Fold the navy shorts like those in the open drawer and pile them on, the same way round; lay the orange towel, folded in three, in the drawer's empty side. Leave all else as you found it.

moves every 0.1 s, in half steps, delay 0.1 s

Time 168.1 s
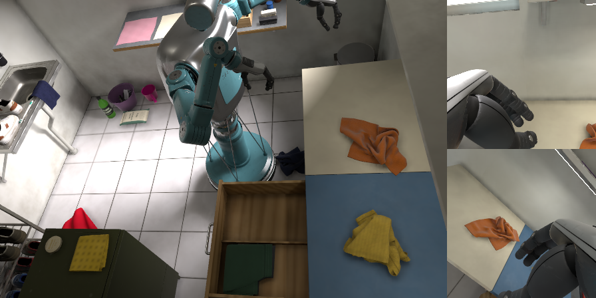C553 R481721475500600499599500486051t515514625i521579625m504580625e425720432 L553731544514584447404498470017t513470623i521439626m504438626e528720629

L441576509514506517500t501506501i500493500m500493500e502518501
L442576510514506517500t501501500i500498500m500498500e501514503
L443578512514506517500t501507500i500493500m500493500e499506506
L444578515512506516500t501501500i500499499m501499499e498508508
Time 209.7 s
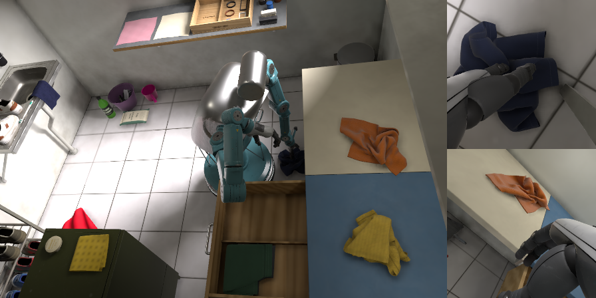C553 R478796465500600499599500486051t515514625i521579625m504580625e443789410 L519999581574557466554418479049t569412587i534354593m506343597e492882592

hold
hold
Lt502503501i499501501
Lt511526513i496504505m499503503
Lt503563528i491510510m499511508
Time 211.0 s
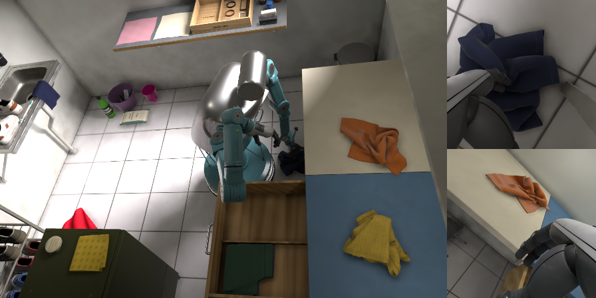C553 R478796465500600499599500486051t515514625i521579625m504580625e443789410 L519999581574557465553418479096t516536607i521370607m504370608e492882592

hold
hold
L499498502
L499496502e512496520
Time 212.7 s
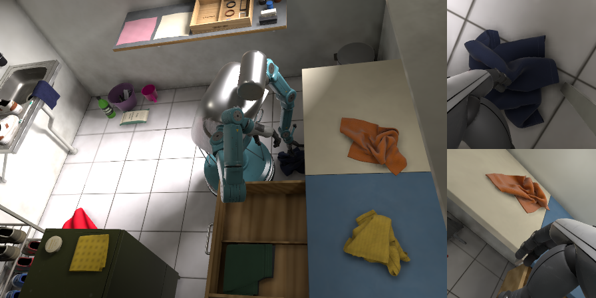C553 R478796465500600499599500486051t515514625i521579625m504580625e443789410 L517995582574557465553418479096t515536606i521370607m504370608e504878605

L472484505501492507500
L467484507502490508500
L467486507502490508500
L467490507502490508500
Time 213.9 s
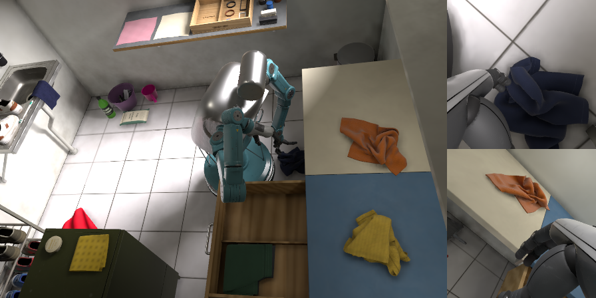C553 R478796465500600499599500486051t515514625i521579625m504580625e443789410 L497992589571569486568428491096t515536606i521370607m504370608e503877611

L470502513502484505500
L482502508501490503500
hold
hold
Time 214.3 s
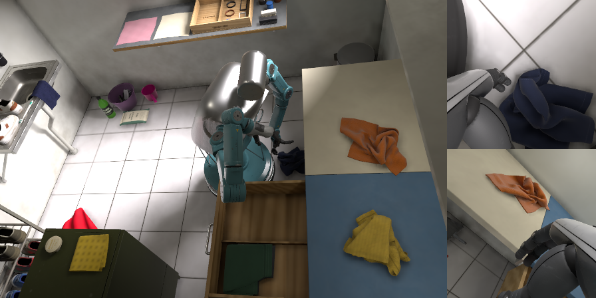C553 R478796465500600499599500486051t515514625i521579625m504580625e443789410 L492992591570571494571430497096t515536606i521370607m504370608e500877612

hold
L500504504498498499500
L498508508499496497500
L494512511497494496500
L494512511497494496500
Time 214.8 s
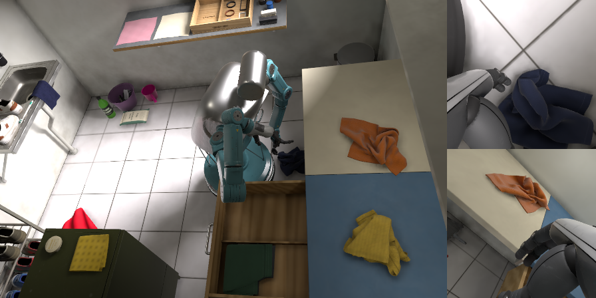C553 R478796465500600499599500486051t515514625i521579625m504580625e443789410 L492993592571570494570429498096t515536606i521370607m504370608e498877612

L496512512498494495500
L496512512498494495500
L496512512497494496500
L496510512
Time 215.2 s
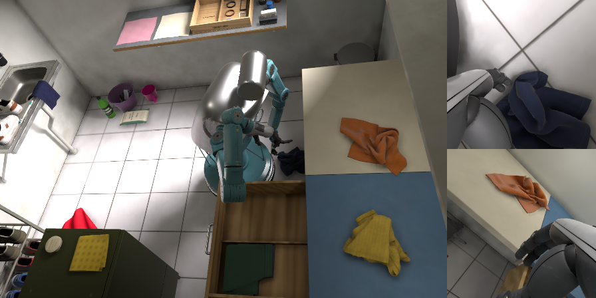C553 R478796465500600499599500486051t515514625i521579625m504580625e443789410 L491996595574567497567426503096t515536606i521370607m504370608e493879611

L497506505498498499500
hold
hold
hold
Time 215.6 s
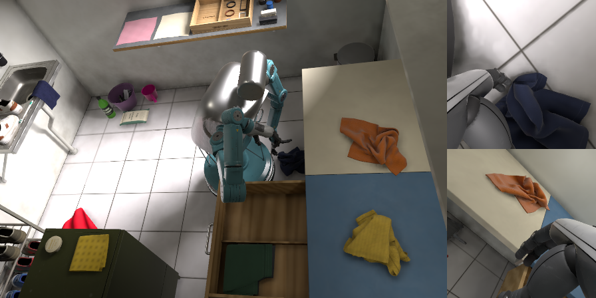C553 R478796465500600499599500486051t515514625i521579625m504580625e443789410 L490997596574567497567426505096t515536606i521370607m504370608e491879610

L503498499501508498500
L505498498501518498500
L507498495500526500500
L507498495500530500500
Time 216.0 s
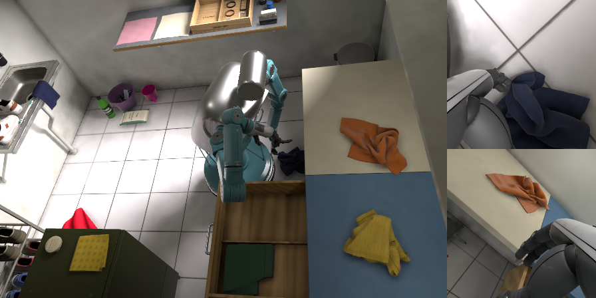C553 R478796465500600499599500486051t515514625i521579625m504580625e443789410 L491996595574566489567425497096t515536606i521370607m504370608e492879611

L507498495500530500500e518498496
L507498495502530501500
L510498494503530499500
L509498496501530498500
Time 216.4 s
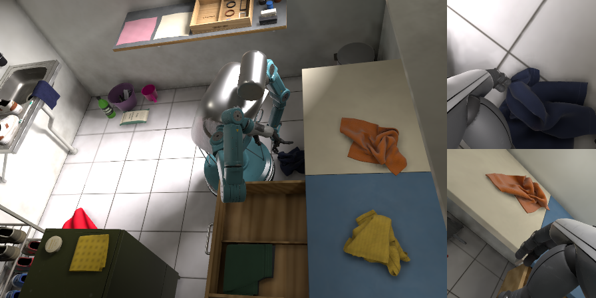C553 R478796465500600499599500486051t515514625i521579625m504580625e443789410 L493996593570567475565426483096t515536606i521370607m504370608e495879610

L510498494500530500500
L510498494500530500500
L509498496500528500500
L507498495500522500500
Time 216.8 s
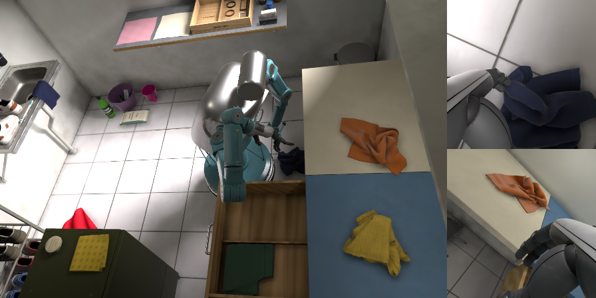C553 R478796465500600499599500486051t515514625i521579625m504580625e443789410 L494996592563566460559425469096t515536606i521370607m504370608e498878610

L505500496500512500500
hold
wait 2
Lt513491507i502497499m500498500
Lt544461512i506492495m500490499
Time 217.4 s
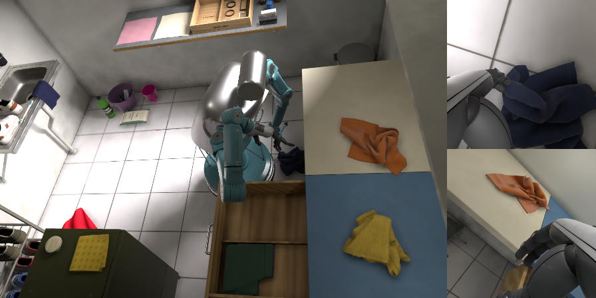C553 R478796465500600499599500486051t515514625i521579625m504580625e443789410 L495996591560566456556425465096t515536606i521370607m504370608e499878610

Lt560424502i510487490m501481496
Lt545397479i511488488m502479492
Lt517415471m502485491
Lt498448476m501493494
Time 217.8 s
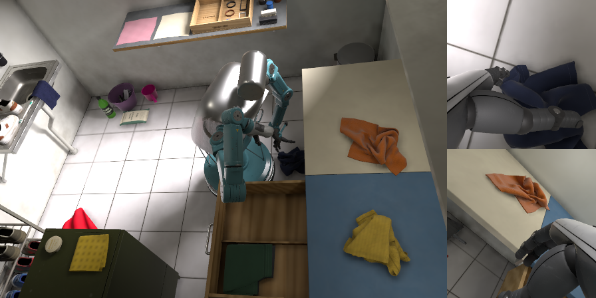C553 R478796465500600499599500486051t515514625i521579625m504580625e443789410 L495996591560566456557425465084t581451604i532356596m505347602e499878610

Lt490478490
Lt493490496
L500502500t495495498
L500512500500502500500t497497498
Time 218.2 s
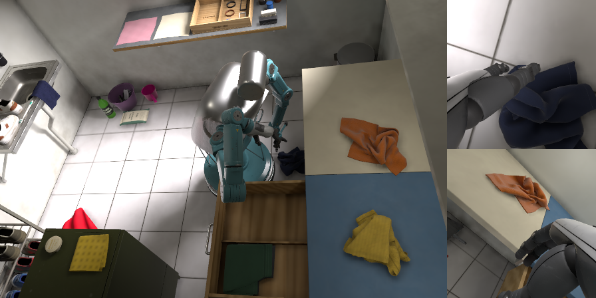C553 R478796465500600499599500486051t515514625i521579625m504580625e443789410 L495996591560566456557425465052t572416588i534354593m506343598e499878610

L500520500t498498499
L500524500
L500522500
L499520502
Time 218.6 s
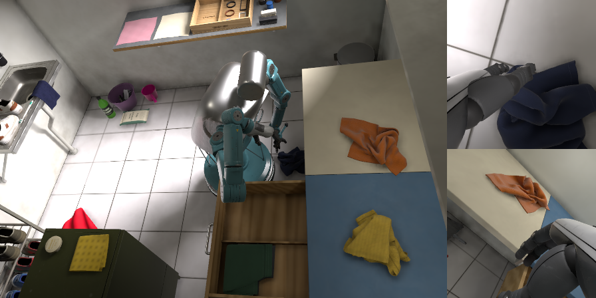C553 R478796465500600499599500486051t515514625i521579625m504580625e443789410 L495999591560566455556425464049t569413587i534354593m506343598e495880607

L502518501
L501516498
L504514497
L504510497
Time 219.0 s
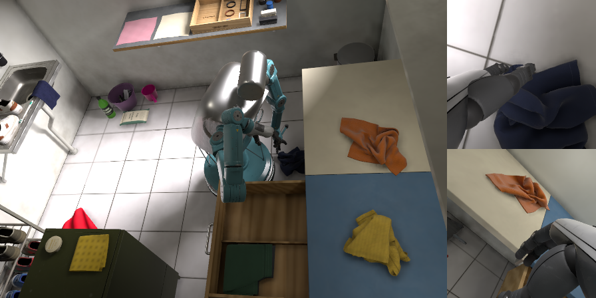C553 R478796465500600499599500486051t515514625i521579625m504580625e443789410 L495999591560566455556425464049t569412587i534354593m506343598e486882601

L506508497502500501500
L508504498
L507502495
L509500496
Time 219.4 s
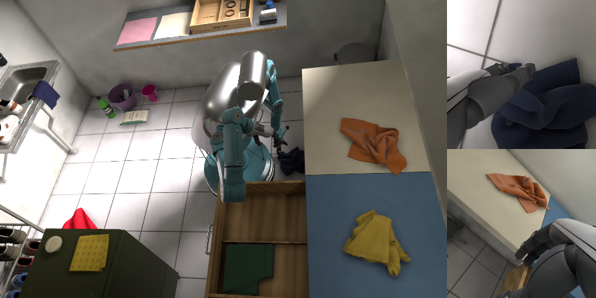C553 R478796465500600499599500486051t515514625i521579625m504580625e443789410 L496999590559567455557426464049t569412587i534354593m506343598e484883598

L507500495
L506500497499500497500
L507500495
L507498495498500499500
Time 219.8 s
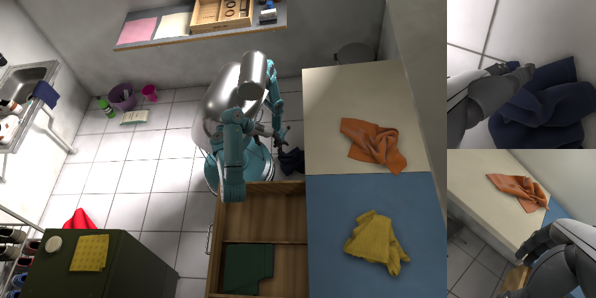C553 R478796465500600499599500486051t515514625i521579625m504580625e443789410 L498999589560566455556425464049t569412587i534354593m506343598e484883596

L507498495498500499500
hold
L501500498
hold
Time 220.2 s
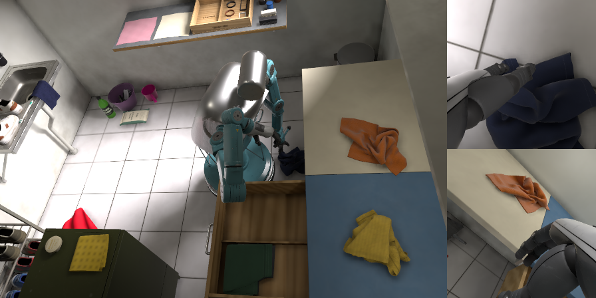C553 R478796465500600499599500486051t515514625i521579625m504580625e443789410 L499999588560566455555425465049t569412587i534354593m506343598e485883597

L500500500
hold
Lt507511506i498502502m500501501
Lt510544522i494506508m499507506
Lt490581531i490512511m499516509
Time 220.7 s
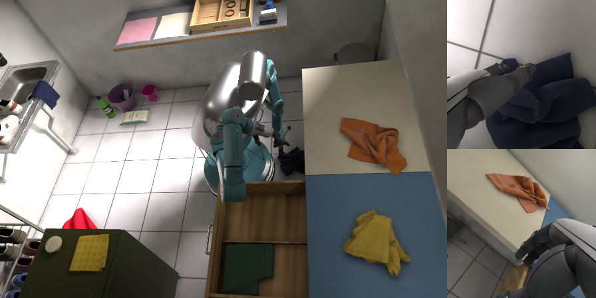C553 R478796465500600499599500486051t515514625i521579625m504580625e443789410 L499999588560566455555425465053t572418590i533356595m506344599e485883597

Lt453602520i489513511m498521508
Lt442584501i493510506m499518503
Lt456550489m499510501
Lt478521489m500504500
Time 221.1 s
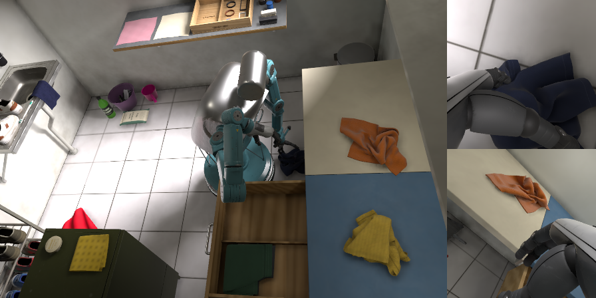C553 R478796465500600499599500486051t515514625i521579625m504580625e443789410 L499999588560566455555425465096t538515619i522369606m504365608e485883597

Lt495507493
Lt496502495m500501500
Lt497498500i500502503m500503503
L498500499501498498500t497495504i500502502m500502501
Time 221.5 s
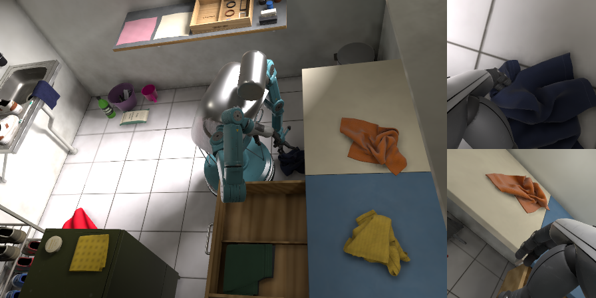C553 R478796465500600499599500486051t515514625i521579625m504580625e443789410 L499999588560566455555425465096t517536607i522370607m504369608e485883597

L497500501500496496500t499497503i500503502m500503502
L496500500t500497502i500503502m500503501
Lt500491505i499508504m500505502
L496500500t500497502i500503503m500505504
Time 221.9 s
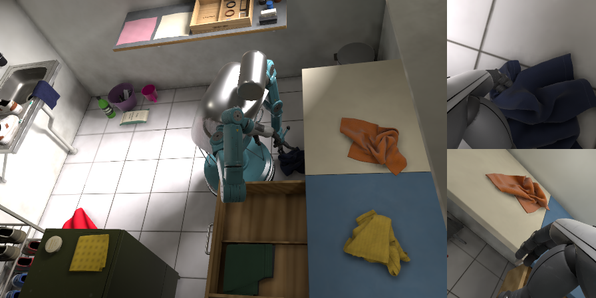C553 R478796465500600499599500486051t515514625i521579625m504580625e443789410 L499999588562565456555424466096t515532610i522374610m504372610e482883595

L496500500499498497500t500499502i500502503
L496500500t500501501i500500502m500503504
Lt500500501i500504504m500504504
L497500501t500498501i500506504m500505504
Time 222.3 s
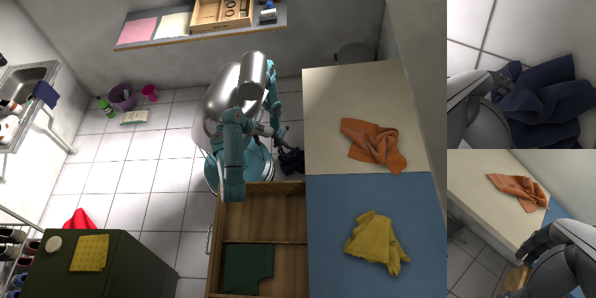C553 R478796465500600499599500486051t515514625i521579625m504580625e443789410 L498999588563564456554423466096t515529614i521377613m504376614e481883595

L496500500t500497502i500507505m500505504
L496498500i500506504m500506504e503500506
L496498498498500499500t500496503i500506504m500506504e505500507
L497500501t500492505i500503502m500504502e499500502
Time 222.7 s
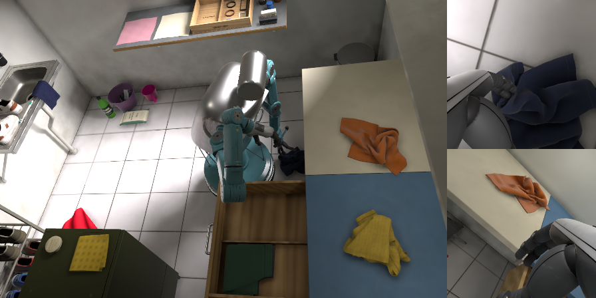C553 R478796465500600499599500486051t515514625i521579625m504580625e442789410 L497999588564563456554423466096t515525616i521385619m504383619e481883595

L496500500t500492503i500508503m500504501
L496498498499500497500t500501499i500504502m500503502
L498498499t500498501i500505503m500505503
L496500500t500494504
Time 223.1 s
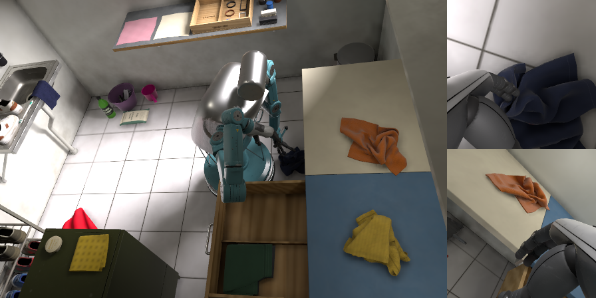C553 R478796465500600499599500486051t515514625i521579625m504580625e443789410 L496999588564562455553422467096t515520619i521391622m504387622e480883595

Lt500490505i500505502m500505503
L496500498t500494503m500505502
Lt500495501i500503501m500502500
Lt500488503i500507502m500504500
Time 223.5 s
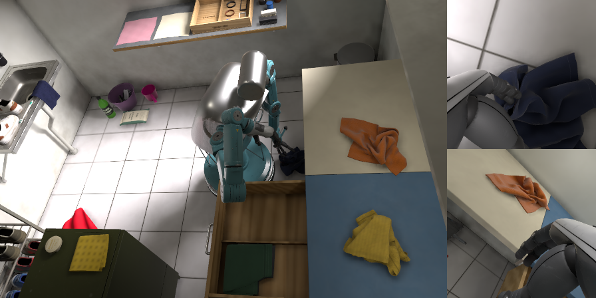C553 R478796465500600499599500486051t515514625i521579625m504580625e443789410 L496999588564562455553422467096t515512623i521396625m504393625e479883595

Lt500499500i500500501m500502500
Lt500502500
hold
hold
